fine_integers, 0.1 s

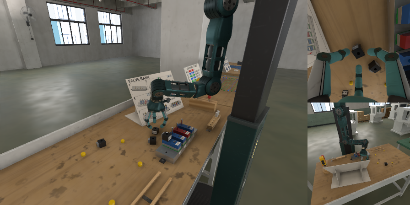R 272 178 58, 0 -1 -100, -79 62 0, 52, tips 0 -34 152, 30 17 152, -30 17 152. Base. Camera -230 731 493, 63 -68 -38, -73 -68 1
27161,17766,5754,13720,-28193,125,5243,0,-3438,15221,2976,1718,15249,-3014,1740,15222,0,0,0

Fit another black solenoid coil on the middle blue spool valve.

27140,17708,5567,13662,-28263,66,5265,0,-3438,15226,2992,1750,15257,-3018,1721,15256,-1,-1,0
